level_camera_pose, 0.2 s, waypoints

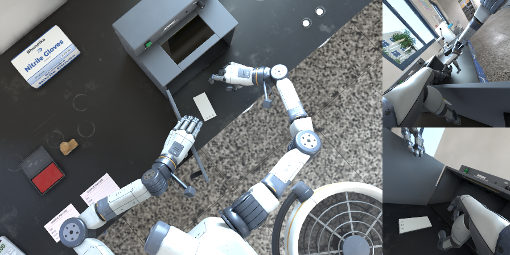R 90 1366 290, -54 83 -11, -83 -50 25, 36, tips 15 12 112, 15 82 113, 6 44 74, -10 40 65, -22 39 59. L -12 1257 95, 18 94 31, -48 35 -80, 96, tips 15 12 123, 21 -106 124, 4 -106 125, -13 -107 121, -28 -104 102. Camera 2298, -1 99 10, 100 1 0
R523842323446583489417450525036t500500500i500500500m500500500r500500500l500500500 L497814274518594531452535420096t500500500i500500500m500500500r500500500l500500500

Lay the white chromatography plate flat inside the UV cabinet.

R518844317463593495407463500036i500500499
